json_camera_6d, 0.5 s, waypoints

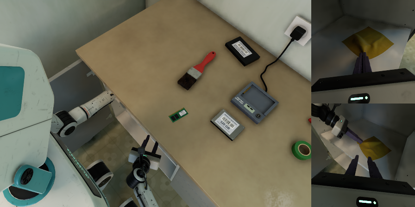R -14 173 1070, 23 -42 88, 96 26 -12, 36. L 13 37 1213, 76 40 51, -16 88 -45, 2. Camera 1640, 2 -46 -89
{"right": {"position": [-0.014, 0.173, 1.070], "rotation": [0.181, -0.866, -0.467, 0.957, 0.265, -0.119], "gripper": 0.036}, "left": {"position": [0.013, 0.037, 1.213], "rotation": [0.628, -0.262, -0.732, -0.162, 0.877, -0.453], "gripper": 0.002}}

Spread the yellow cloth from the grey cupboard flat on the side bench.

{"right": {"position": [0.018, 0.148, 1.111], "rotation": [0.232, -0.859, -0.457, 0.934, 0.328, -0.143], "gripper": 0.036}, "left": {"position": [-0.032, 0.028, 1.215], "rotation": [0.646, -0.335, -0.686, -0.026, 0.888, -0.458], "gripper": 0.002}}
